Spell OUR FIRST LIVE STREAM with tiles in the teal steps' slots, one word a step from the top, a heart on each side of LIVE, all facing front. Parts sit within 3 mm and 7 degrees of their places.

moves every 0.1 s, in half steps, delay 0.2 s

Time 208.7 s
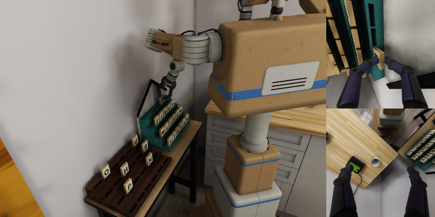C531 R604581551500600500402500481126t500426646i500574647e652508525 L490650548459589521421454541008t500514647i500490645e490554503

hold
Lt500487494i500513495
hold
L502496496500500500500
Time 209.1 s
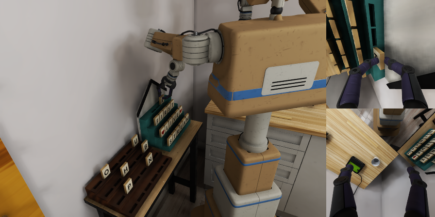C531 R604581551500600500402500481126t500426646i500574647e652508525 L491650548460589520421455541008t500514646i500490645e490554503

hold
hold
hold
Li500512496
L499496498501500502500t500494498i500506499
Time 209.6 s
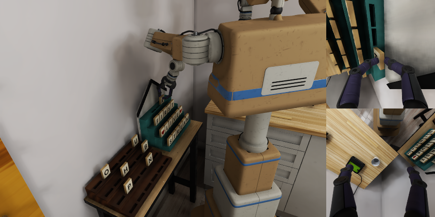C531 R604581551500600500402500481126t500426646i500574647e652508525 L491650548460589520421455541008t500514646i500490645e490554503

L497498499502500503500t500501500i500500501
L497498499t500502500i500498500
Lt500504499i500496499
L502498499501500502500t500504499i500494499
Li500493500
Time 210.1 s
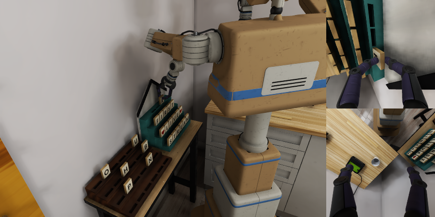C531 R604581551500600500402500481126t500426646i500574647e652508525 L490650548459589521421454541012t500516647i500488646e490554503

Lt500501500i500496501
hold
L502496496501500502500
L504494495503500505500
